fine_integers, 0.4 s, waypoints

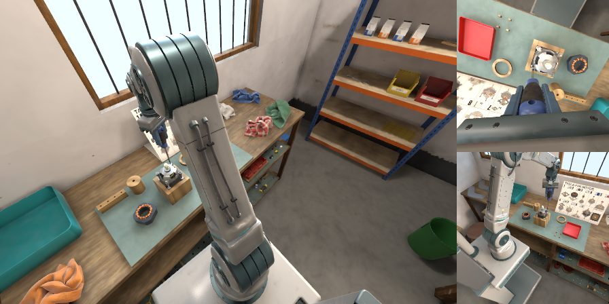R 550 -35 296, 0 1 -100, -51 86 1, 31. Base. Camera -15 100 781, 53 -43 -73, -63 -77 0
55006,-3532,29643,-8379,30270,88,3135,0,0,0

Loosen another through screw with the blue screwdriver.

55081,-3554,29439,-20473,23846,33,15,10,-2,0
